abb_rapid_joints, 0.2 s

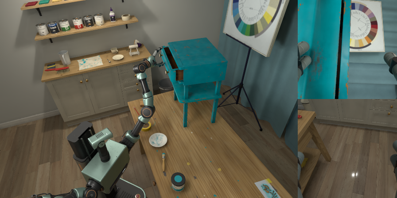R joints 43 135 113 -76 72 -45, 381 -492 282, 74 -41 -53, -49 -87 -2, 126, tips 0 -75 146, 12 74 147, -12 74 147. L joints 147 29 53 -49 -80 153, 172 717 606, 31 95 2, -2 -1 100, 110, tips 0 64 146, 12 -63 147, -12 -63 147. Torso joints 317. Camera 809 -561 1324, -41 67 -62, 88 47 -9
T_ROB_R: MoveAbsJ [42.9,134.6,113.3,-75.6,72.3,-44.6], vmax, fine, tool0;
T_ROB_R: g_MoveTo 126.1;
T_ROB_R: Set_thumb [0.0,-74.9,145.6];
T_ROB_R: Set_index [11.5,73.7,146.7];
T_ROB_R: Set_middle [-11.5,73.7,146.7];
T_ROB_L: MoveAbsJ [147.3,28.7,53.2,-49.4,-80.4,153.1], vmax, fine, tool0;
T_ROB_L: g_MoveTo 110.2;
T_ROB_L: Set_thumb [0.0,64.2,145.7];
T_ROB_L: Set_index [11.5,-62.9,146.6];
T_ROB_L: Set_middle [-11.5,-63.2,146.6];
Set_torso [316.8];

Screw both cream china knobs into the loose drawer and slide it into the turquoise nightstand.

T_ROB_R: MoveAbsJ [42.7,134.8,113.3,-75.4,72.1,-44.5], vmax, fine, tool0;
T_ROB_R: Set_index [11.5,73.6,146.8];
T_ROB_R: Set_middle [-11.5,73.6,146.8];
T_ROB_L: MoveAbsJ [147.0,29.1,52.7,-49.2,-79.8,153.7], vmax, fine, tool0;
T_ROB_L: g_MoveTo 110.3;
T_ROB_L: Set_index [11.5,-63.2,146.6];
T_ROB_L: Set_middle [-11.5,-63.7,146.6];
